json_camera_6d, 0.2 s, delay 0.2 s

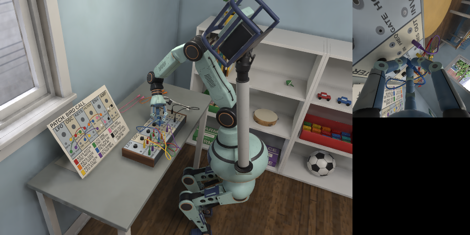R -91 25 1582, 11 98 -14, 17 -16 -97, 12, tips 0 -19 148, 10 2 146, -12 3 146. Base. Camera 1787, 7 -81 -58
{"arm": {"position": [-0.091, 0.025, 1.582], "rotation": [0.979, -0.080, 0.185, 0.171, -0.160, -0.972], "gripper": 0.012, "thumb": [0.000, -0.019, 0.148], "index": [0.010, 0.002, 0.146], "middle": [-0.012, 0.003, 0.146]}, "base": [0.000, 0.000, 0.000]}

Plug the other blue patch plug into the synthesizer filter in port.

{"arm": {"position": [-0.092, 0.034, 1.588], "rotation": [0.976, -0.042, 0.212, 0.204, -0.156, -0.966], "gripper": 0.000, "thumb": [0.000, -0.017, 0.147], "index": [-0.006, -0.002, 0.137], "middle": [0.005, -0.002, 0.138]}, "base": [0.000, 0.000, 0.000]}
